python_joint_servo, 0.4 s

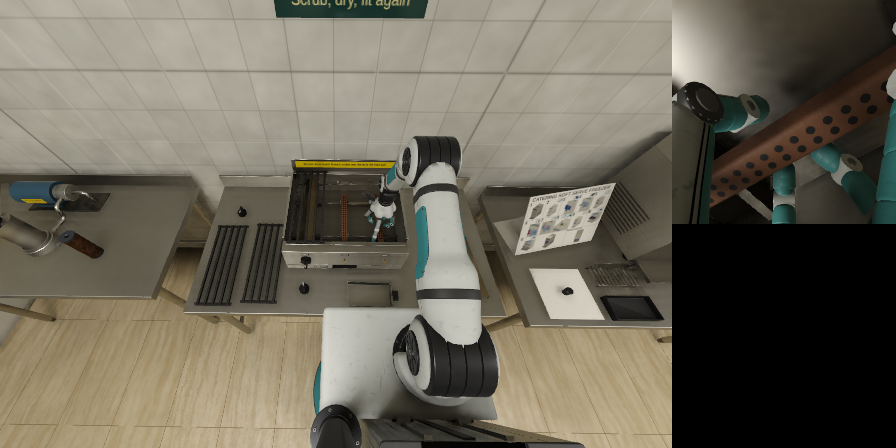R joints 1 67 83 2 29 87, 644 -2 96, 2 2 -100, 0 -100 -2, 44, tips 0 -31 146, 102 -33 138, 17 24 146, -17 24 146, -101 -33 139. Torso joints 871. Base. Camera 14 188 1044, 54 0 -84, 1 -100 0
arm.servo_j([0.014, 1.172, 1.443, 0.041, 0.507, 1.522])
arm.gripper.move(0.044)
arm.move_thumb(0.000, -0.031, 0.146)
arm.move_index(0.102, -0.033, 0.138)
arm.move_middle(0.017, 0.024, 0.146)
arm.move_ring(-0.017, 0.024, 0.146)
arm.move_little(-0.101, -0.033, 0.139)
torso.move(0.871)
base.move(0.000, 0.000, 0.000)

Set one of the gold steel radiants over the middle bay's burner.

arm.servo_j([0.014, 1.078, 1.503, 0.039, 0.540, 1.524])
arm.move_thumb(0.000, -0.030, 0.146)
arm.move_index(0.112, -0.036, 0.129)
arm.move_middle(0.018, 0.024, 0.147)
arm.move_ring(-0.018, 0.024, 0.147)
arm.move_little(-0.112, -0.037, 0.130)
